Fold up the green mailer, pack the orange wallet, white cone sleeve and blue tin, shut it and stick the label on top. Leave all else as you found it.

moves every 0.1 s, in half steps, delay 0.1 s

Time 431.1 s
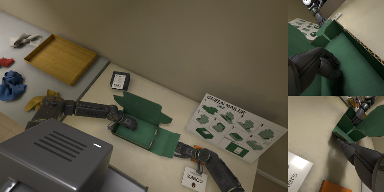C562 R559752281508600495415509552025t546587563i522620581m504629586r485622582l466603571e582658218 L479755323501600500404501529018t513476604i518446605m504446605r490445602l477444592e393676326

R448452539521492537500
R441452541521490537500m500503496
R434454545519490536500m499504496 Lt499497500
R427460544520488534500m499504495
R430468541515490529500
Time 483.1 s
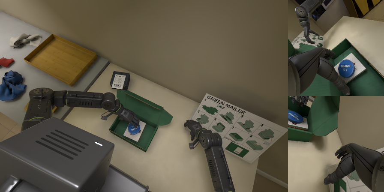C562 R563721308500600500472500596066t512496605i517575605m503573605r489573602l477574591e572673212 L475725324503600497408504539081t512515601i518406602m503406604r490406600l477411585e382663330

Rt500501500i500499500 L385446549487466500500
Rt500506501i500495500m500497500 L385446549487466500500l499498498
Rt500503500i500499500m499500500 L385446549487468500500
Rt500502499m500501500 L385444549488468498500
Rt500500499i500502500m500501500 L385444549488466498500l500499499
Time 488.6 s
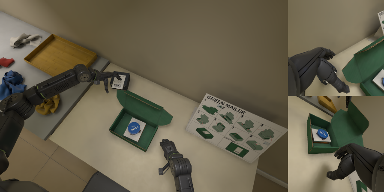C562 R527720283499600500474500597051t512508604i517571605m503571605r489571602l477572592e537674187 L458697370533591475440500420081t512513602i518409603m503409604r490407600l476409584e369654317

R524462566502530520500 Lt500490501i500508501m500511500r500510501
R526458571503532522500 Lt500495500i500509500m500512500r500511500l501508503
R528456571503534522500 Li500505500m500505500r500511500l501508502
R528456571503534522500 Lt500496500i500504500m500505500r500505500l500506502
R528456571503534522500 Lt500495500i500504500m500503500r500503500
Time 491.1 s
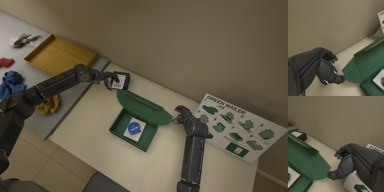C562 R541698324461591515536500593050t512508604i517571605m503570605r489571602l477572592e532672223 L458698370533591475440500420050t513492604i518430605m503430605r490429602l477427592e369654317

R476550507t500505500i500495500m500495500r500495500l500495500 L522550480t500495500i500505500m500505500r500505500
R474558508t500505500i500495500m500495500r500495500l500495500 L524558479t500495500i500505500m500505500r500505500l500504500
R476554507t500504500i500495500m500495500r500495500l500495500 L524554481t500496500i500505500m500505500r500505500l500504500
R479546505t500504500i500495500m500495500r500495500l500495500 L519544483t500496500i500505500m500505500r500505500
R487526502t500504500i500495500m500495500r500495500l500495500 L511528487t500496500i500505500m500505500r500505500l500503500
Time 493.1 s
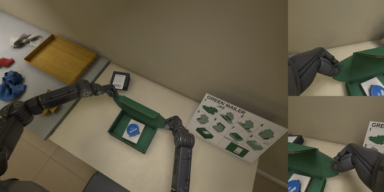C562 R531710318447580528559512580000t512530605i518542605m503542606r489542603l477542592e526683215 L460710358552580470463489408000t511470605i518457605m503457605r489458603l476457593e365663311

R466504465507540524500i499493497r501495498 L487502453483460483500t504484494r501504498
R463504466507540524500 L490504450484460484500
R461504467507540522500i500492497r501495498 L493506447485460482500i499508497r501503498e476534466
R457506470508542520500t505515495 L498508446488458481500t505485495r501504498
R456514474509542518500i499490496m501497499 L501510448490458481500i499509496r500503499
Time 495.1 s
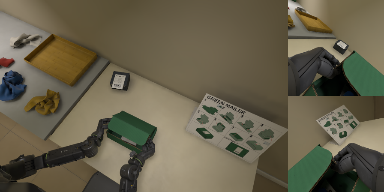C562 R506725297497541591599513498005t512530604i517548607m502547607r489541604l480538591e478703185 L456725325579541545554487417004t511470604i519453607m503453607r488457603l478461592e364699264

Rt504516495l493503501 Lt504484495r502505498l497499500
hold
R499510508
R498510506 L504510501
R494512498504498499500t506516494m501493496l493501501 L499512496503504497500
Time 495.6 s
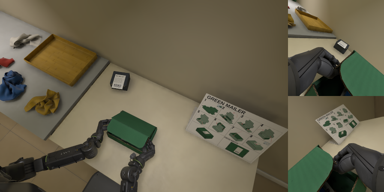C562 R506727296496541591599513498004t511530604i517547607m502546607r489542604l479540591e479703183 L455727324579540545554487417004t511470604i519454607m503453607r489457603l477460592e364700261

R491518488510498495500 L496518488509502493500e496504469
R489520483515498493500 L491520482513502492500e497506454
R489520483515496493500t504515495l501498500 L491520478513502492500l501501500e499506453
R489514488512496496500 L493516483510504495500e498504470
hold
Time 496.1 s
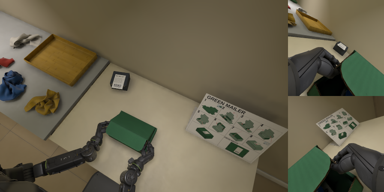C562 R505729293499533594600508499003t514531604i517546606m502546606r489542604l476541592e474703180 L453729322581532550554492417004t512470604i519454607m503454607r489457604l477460592e364701254

Rr501494497l497500500
hold
Rm501494498l494502500
Lt502488497i499510497m501506498r501504498
Lt501496499i499503499m500502499r500501499
Rt504515495m501493497l493501501 L499504496t500501500i499500500m500499500r500499500l500499500e500500489
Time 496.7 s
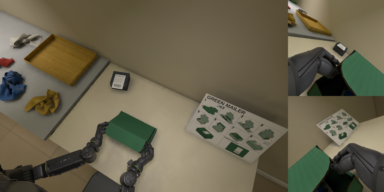C562 R505730293499531595600507499003t514531604i517546607m502546607r490537602l478541592e473702179 L453729322581530550554494416004t512470604i519453607m503453607r489457604l477461592e364701252

Lt500501500i499499500r500499500l500498500
Rl491501501 Lt500501500i500496501m500498500r500498500l500497500
Lt500501500i500497500m500498500r500497500l500497500
L500502494497502501500t500505499i500493499m500493499r501495500l500493500
Rm501492496l490501500 L489500477492500504500t500513500i500486498m500486498r501483500l498484500e489498477
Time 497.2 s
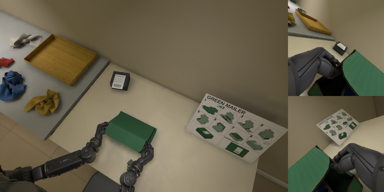C562 R505730293499531595600508499002t514532604i517547607m503547607r490536601l478542592e473702179 L453730321582531549553493416010t513473604i518450608m503451607r489454603l478458592e364701251

L473498461489502507500t500517500i500482497m500484498r500480499l499478500e471492467
L454492456489506513500t500519501i499482498m500485499r500481498l499480501e446482473
Ri500489496m500495498l489499500 L440486466491512518500t500518501i499485500m500485500r500487499l499480499e425472495
L430480488498520523500t500512500i500490501m501488500r500488499l500486498e409460525
L427476508503526527500t500505500r500492500l501492498
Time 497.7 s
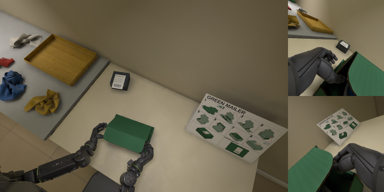C562 R504730293498531595600508500000t514532604i517545606m503545606r490536601l478543592e473702179 L446729314581540544551491415054t512496605i518427605m503430605r490430602l476430593e356699246

L435472517506532530500t500499500i500499500l501496499
L451468519506534530500t500498500m500499500
L474464514506534530500
L492460510505536527500
L502460507505536527500
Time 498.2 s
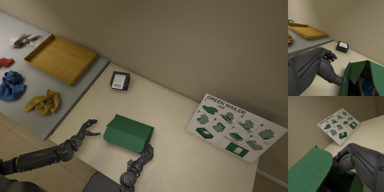C562 R504730293498531595600508500000t515533604i517545606m502546607r490536601l477543592e473702179 L433724316578556527531502405064t512499605i518423605m504422605r490422602l477422591e337687259

L506460508505536527500
L506460506505536527500
L506458506505538527500
L506460506505538527500
L506460506503536527500
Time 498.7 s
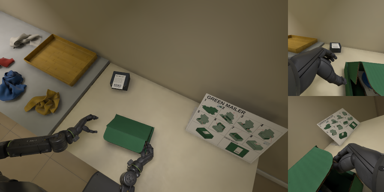C562 R504730293498531595600508500000t515533604i517545606m502546607r490536601l477543592e473702179 L434715318570571509503510401064t512499605i518423605m504422605r490422602l477422591e331675276

L509458505503536527500
L509458505503536527500
L509460503505536527500
L512462502506536525500
L522466499508536526500
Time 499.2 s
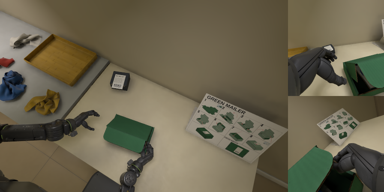C562 R504730293498531595600508500000t515533604i517545606m502546607r490536601l477543592e473702179 L435707319554584494474510404064t512499605i518423605m504422605r490422602l477422591e331663289

L534470493507536528500e537488547
L551476486509536529500
L567482479511534529500
L577488474512534527500e593532549
L585490468513532528500e605528552
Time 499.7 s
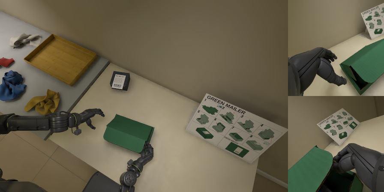C562 R504730293498531595600508500000t515533604i517545606m502546607r490536601l477543592e473702179 L442702317533594488448508415064t512499605i518423605m504422605r490422602l477422591e340662299

L588492467513532528500
L591496464515532529500
L598508456516532527500e632516536
L603520449517530523500e634496536
L592532450516524516500e618482531
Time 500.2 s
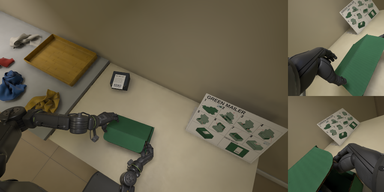C562 R504730293498531595600508500000t515533604i517545606m502546607r490536601l478543592e473702179 L461702310510599492428502431064t512499605i518423605m504422605r490422602l477422591e365668309

L574538458514516509500e591486517
L544544471513510500500e551504501
L520544484508504494500
L505532493506502494500
hold
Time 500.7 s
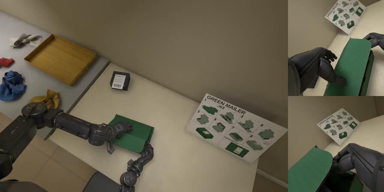C562 R504730293498531595600508500000t515532604i517545606m502546607r490536601l478543592e473702179 L475710303502600502419503441064t512499605i518423605m504422605r490422602l477422591e383667312

hold
hold
L501500498
Rt502511496i500492497m501496498l493499500
Rt501504499i500497499m500499499l498500500 L497502490501492496500t501501499
R499504497t500499500i500501500m500501500r500501500l500501500 L493506485505482493500
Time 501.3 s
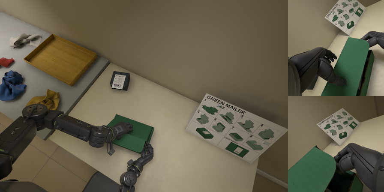C562 R504730293498531595600508500000t515532604i517545606m503546607r490536601l478543592e473702179 L475712303504600503419505441064t512499605i518423605m504422605r490422602l477422591e382668311

Rt500499500m500501500r500502500l500502500 L490508480505478491500
Rt500498500i499502500m500502500r500503500l500503500 L490506480506478494500t501500500
Rt500498500i499502500m500503500r500503500l500502500 L493504485504484495500
R498500495498498499500t499494500i499507500m500507500r500506501l498508500
R493498476493492502500t499491500i500511499m500510499r499516501l498516499
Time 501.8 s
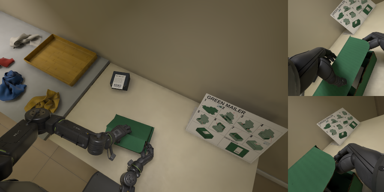C562 R504730293497531595600508500006t515530604i517548606m503548607r490539601l479545592e473702179 L474713300508599508429511431066t513499604i518420605m504422605r490422602l477422591e382673308

R491494454488484504500t499493500i501508499m500507499r500513501l499513500 Li500503500
R495492443484476503500t499497500r500508500l500506500
R505488443482470498500m501501499r500506500l500501500 Lt500500501i500504501
R520486454480466491500 Li500504501
R532484464480464485500
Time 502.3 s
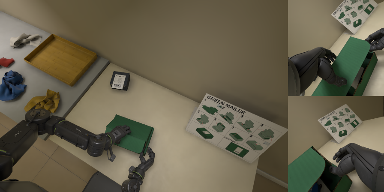C562 R503730284485539591599510512023t513522604i517557605m503557605r490553602l477559592e483699168 L474713299509599508429511430065t513500604i518421605m504422605r490422602l477422591e382673307

R538484471481464481500 Lt500499500i500504500
R541482474481464481500m500499500 Lt500496500i500503500m500501500r500504500l500503501
R540482478481464481500i500499500 Lt500492501i500503501m500502500r500505500
R538484483482464479500
R532484494482464479500 Lt500493500i500504500m500502500r500503500l500501500
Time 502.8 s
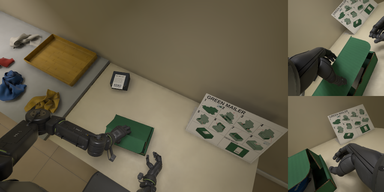C562 R510727278470554579594502534023t513522604i518557605m504557605r490557602l477559592e510688162 L474713299508599508429511430064t513499605i518422605m504423605r490424602l477424591e382673307

R527484507483464477500
R521484518483464477500
R519484526483464477500 L498500499t500496500i500506501m500502500r500502500l499499499
R516484527483464477500 Lt500495500m500503500r500503500l499500499
R515484529485464478500 Lt500497500i500505500l499500499
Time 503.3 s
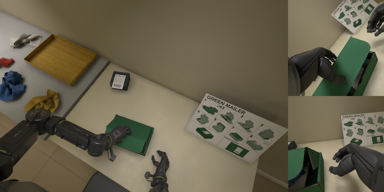C562 R516724279461570560579492561022t513522604i517556605m504556605r490557602l477559592e530674168 L474713299508599508429511430057t513493605i517423605m504425605r490428602l478430593e382673307

R515484529485466478500 Lt500499500l499499499
R515484529485466478500 Lt499501500i500503500r500501500l499498498
R515484529483466475500 Lt499502500
R515484529483464475500 Li500502500
R515484531483464477500 Lt500502500m500499500
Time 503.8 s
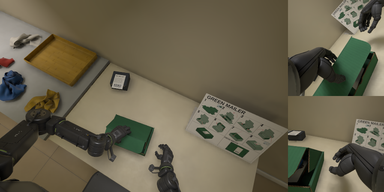C562 R520722285461583540559489580022t513522604i517556605m504556605r490557602l477559592e542664180 L474713299508599508429511430054t513492605i517425605m504428605r490431602l477431592e382673307

R513484530483464477500
R512484532485464478500e525456562 Lt500502500i500501500
R510486533485464478500e520462564
R506490544486462480500e514468575
R498494554487460483500e508474586
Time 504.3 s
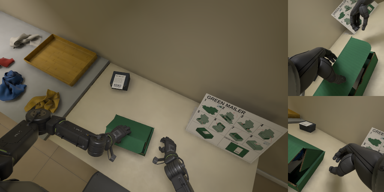C562 R524720291469593520533491594022t513522604i517556605m504556605r490557602l477559592e548655192 L474713299508599508429511430056t513494605i517424605m504427605r490431602l477430591e382673307

R488498572488458487500e498482603
R480504586491458490500e487488616
R471508600494456494500
R461512605495458496500
R437514595496466499500
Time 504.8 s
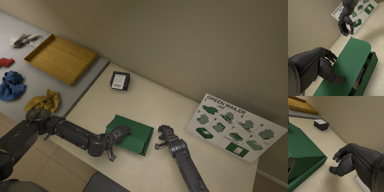C562 R522721307474597502502498600022t513522604i517556605m504556605r490557602l477559592e547651214 L474713299508599508429511430057t513495605i517424605m504427605r490431602l477430591e382673307

R414520576498474499500
R411520549
R422516528
R450510510
R474504501500500500500
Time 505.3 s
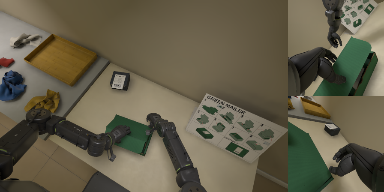C562 R506725322475597496483500599022t513522604i517556605m504556605r490557602l477559592e537656233 L474713300508599508429511430057t513495605i517424605m504427605r490431602l477430591e382673307

hold
hold
hold
R498516495t500504500i500494500m500496500r500496500l500495500e495502507
R498530493500502500500e492512506
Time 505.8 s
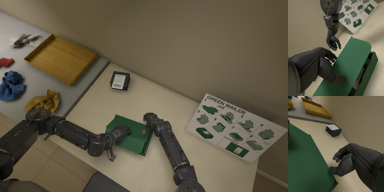C562 R503725323475597496483500599021t513522604i518556605m504556605r490557602l477559592e536657234 L474713300508599508429511430057t513495605i517424605m504427605r490431602l477430591e382673307

R498536495i500494499m500496500r500496500l500495500e488518504
R498530495t499503500i500494499m500496500r500496500l500495500e488518504
R497524497t499503500i500495500m500496500r500496500l500495500
R497518497t500503500m500496500r500496500l500495500
R497514497t500503500i500496500m500496500r500495500l500495500
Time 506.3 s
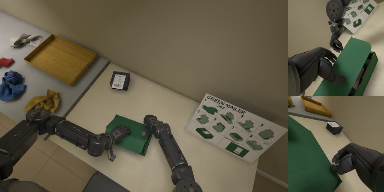C562 R503732322474597496484500599006t512530604i518547605m504549605r490550602l477550592e534659235 L474713300508599508429511430057t513495605i517424605m504427605r490431602l477430591e382673307

Rt500501501i500495500m500496500r500495500l500495500 L498502499503500499500
R497506497t500500501m500495500r500495500l500496500 L495510496509502493500
Rt500500501m500495500r500496500 L493518495516502484500
R497504497t500501501 L491524495520502479500
R497504497 L492526497520500479500e476518483
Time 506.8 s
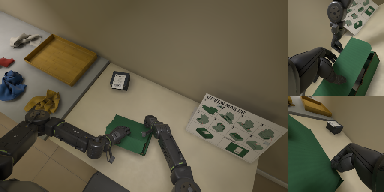C562 R503733322474597496484500599000t513535603i518544606m504543605r489543602l477544592e533660235 L474715299512599512429517431057t513496605i517425605m504427605r490431602l477430591e381675306

R497506497m500499500 L496528501517500481500t499503500i500498500m500496500r500491500l500496500
Rt501502499i500495498m500498499 L499530504514500484500l500491499
R499506497t501507497i499492497m500497498 L500532506511500487500t499503499i500497500
Rt502512495i499490496m500495498 L500532511510500491500t498501499
R498504499m500496498 L502532513i500499500
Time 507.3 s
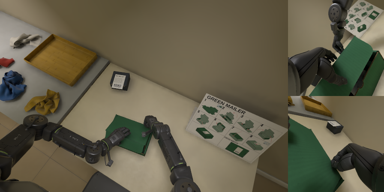C562 R503734322474597496484500599000t513537603i518543606m503542605r490542602l477544592e533660235 L474721300525594524433535435064t514499604i517423605m504423605r490423602l477421590e377679303

Rt501503499i499495498m500499499 L503532516
R498502499t500499500i499497499 L500530511503500497500t497499500
Rm500499500 L499526504506500494500
R497504497 L497524497510500489500
R497504497t501505498i500494498m501497499 L496524492514500486500
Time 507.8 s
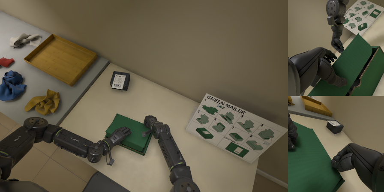C562 R503735322475597496484500599000t512537603i518544606m503542605r490542602l477544592e533661235 L474727303528592528434540436065t513500604i517422605m504423605r490422602l477421590e376681300

Rt502510496i499491497m501496498 L493524491514500486500t498498501
R499504497 L493522489513502488500t499497501
Rt502510496 L497516490503502497500
R499504497i499492497 L503506492490500509500e514494509
L507500492480500521500t499497500
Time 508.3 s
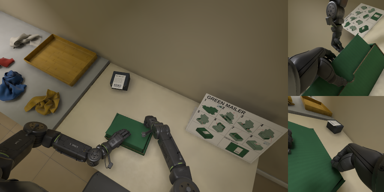C562 R503735322475597496484500599000t512537603i518542606m504541605r490542602l477544592e532661235 L473732301535588533437548439066t512500605i517421605m504422605r490422602l477421590e374685296

R499504497t502511496i499491497 L508498488474500527500i501503500
L509498486470500530500
L509496486470500532500t501500500m500501500
R499504496 L508496484469502534500t501501500i501503501
L506498483469502534500
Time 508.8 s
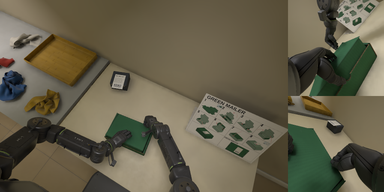C562 R503735322475597496484500599000t512538603i519542605m504540604r490542602l477544592e532661235 L474732298516598515431522431063t512498605i518422605m503421605r490422602l477421590e379682300

Rt502510496i498492497m500498499 L502502484470502532500t501501500m500502500e540478520
R499506496 L498506482470502530500
L497508484476500527500
Rt501503499i498496498m500500501 L497510484479500522500
Rt501500500i499498499m500501501 L496512486486500516500i500502500
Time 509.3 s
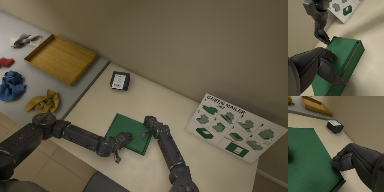C562 R503736322475597496484500599000t512538603i519542605m504540604r490542602l477544592e532661235 L474733294494600494429491431063t513498605i518423606m503422605r490422602l477421590e387678304

R499506496t500500499 L496514486490500509500m501501500
L497510490
Ri500499500
hold
Li499500500
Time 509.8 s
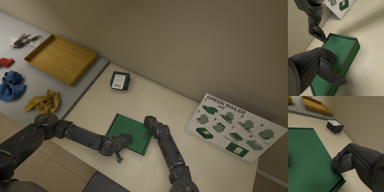C562 R503736322475597496484500599000t512535603i518541605m504540603r490542602l477544592e532662235 L473734292488599488429483431063t513498605i518424605m504423605r490422602l477421590e389678303

Li499500500
R499500496 L499496497t500498500i500503500m500503501r500503500l500502501
R499478496 L498472499t500492500i500508500m500509500r500508500l500508502e509472522
R499452496 L497442503t500489500i500511500m500512500r500512500l500511501e511446542
R499434497 L485428524508498490500t500489500i500511500m500512500r500512500l500511500e486432552
R499432497 L469432546515496482500t500491500i500505500m500505500r500505500l500504500e449444542
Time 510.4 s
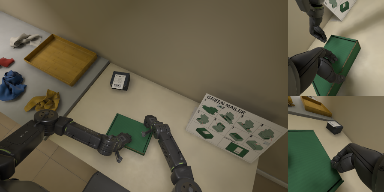C562 R503731322475597496484500599000t512535603i518542605m503541605r490542602l477544592e534660235 L473729293488599488429484431045t513490605i517433606m504433605r490432602l477431592e390674306

R496454499 L453454568521494471500t500497500i500504500m500504500r500504500l500504500e415464525
R496476499 L444474582525494466500t500497500e397480509
L442488588527494465500t500498499i500504499e389494491
L441494590528494463500t500499500i500501500
L441500590530492464500
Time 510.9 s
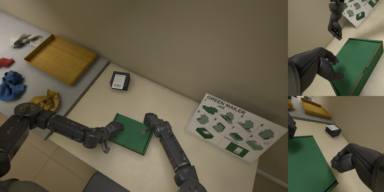C562 R503724322475597496484500599000t512535603i518542605m503541605r490542602l477544592e537655234 L464721309510599505432511428031t513483604i517439605m504438605r490438602l477436592e373666311

L442506588530492464500
L444512588530492464500
L444518586530492462500
L443526584530492462500e446518460
L444534582530492464500
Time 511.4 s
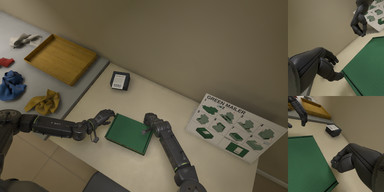C562 R503724322475597496484500599000t512535603i518542605m503541605r490542602l477544592e537655234 L453722330536589527444544430032t513484605i517439605m504439605r490438602l477436592e354667304

L444540582530494464500
L446544581530494464500
L446548581528492463500e514542471
L448548577527492465500e533540484
L455542569524494468500
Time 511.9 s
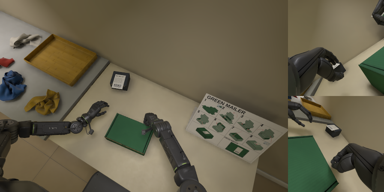C562 R503724322475597496484500599000t512535603i518542605m503541605r490542602l477544592e537655234 L442730347554571545461569439032t513484605i517439605m504439605r490438602l477436592e349674296

L464534555520496473500
L478520533514498484500
L489508513
hold
hold
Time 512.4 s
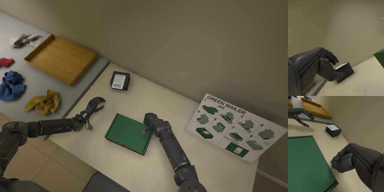C562 R503724322475597496484500599000t512535603i518542605m503541605r490542602l477544592e537655234 L436736358564554555476582448032t513484605i517439605m504439605r490438602l477436592e356680295

hold
B501500500
B507500500
B519499499
B532499498
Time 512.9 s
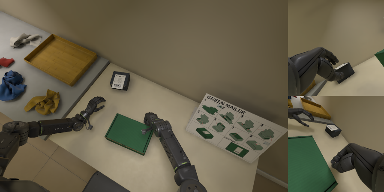C562 R503724323475597496484500599000t512535603i518542605m503541605r490542602l477544592e537655235 L436735359563554556476582448032t513484605i517439605m504439605r490438602l477436592e357680296

B540499497
B541499497
B537499498
B527499499
B514500499
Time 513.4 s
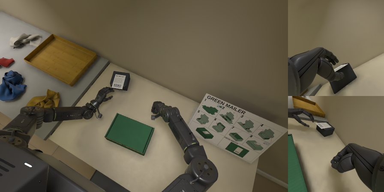C562 R516725341474597495485501599000t512535603i518542605m503541605r490542602l477544592e547655250 L449736378564554555475582448032t513484605i517439605m504439605r490438602l477436592e368680313

hold
hold
hold
hold
hold
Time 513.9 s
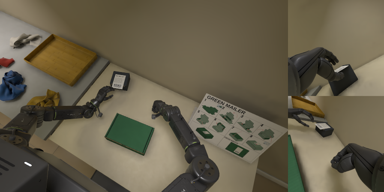C562 R516724341475597496485500599000t512535603i518542605m503541605r490542602l477544592e549655253 L449735378564554555475582449032t513484605i517439605m504439605r490438602l477436592e369680316

hold
hold
hold
hold
hold
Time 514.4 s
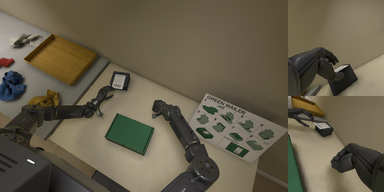C562 R516724342475597496485500599000t512535603i518542605m503541605r490542602l477544592e549655253 L449736379564554555475582448032t513484605i517439605m504439605r490438602l477436592e369680316

hold
L507504509500490500500t500496500i500504500m499504500r500504500l500504500
L513510517500482500500t500495499i500503499m500501499
L520516526500474500500t500498500i500502500m500502500r500502500l500501500
L523518531500472500500t500497500i500502500r500501500l500501500
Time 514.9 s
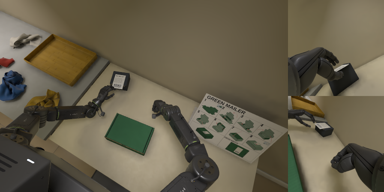C562 R516724342475597496485500599000t512535603i518542605m503541605r490542602l477544592e549655253 L450736380561554558478582447027t513481605i517442605m503441605r490441602l477439592e372681316

L522514533500476500500t500492499i500504500m500503500
L518508534500484500500t500499500i500501500m500501500
L512502534i500499500
L510500533
L505498521
